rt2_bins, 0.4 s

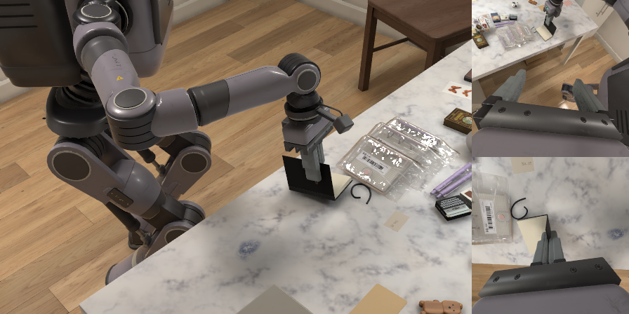R 474 -445 77, 16 -11 -98, -55 -84 1, 5. L 391 25 308, 6 -74 -67, -99 -10 2, 94. Camera 398 -1322 839, -7 77 -63, 100 4 -5

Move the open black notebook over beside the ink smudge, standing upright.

0 124 111 140 96 93 161 255 128 128 128 128 128 128 0
